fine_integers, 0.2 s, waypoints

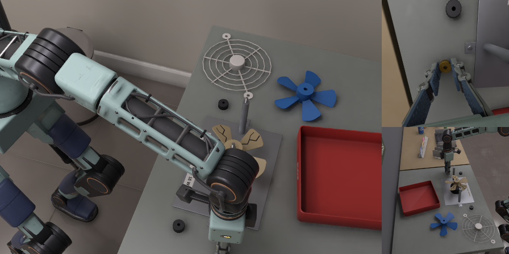R 673 -63 25, 0 0 -100, -42 91 0, 24. Base. Camera 822 -453 1018, -29 50 -82, 86 51 0
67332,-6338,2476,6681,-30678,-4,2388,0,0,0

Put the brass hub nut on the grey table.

67316,-6371,2087,6752,-30655,-6,1509,17,3,0
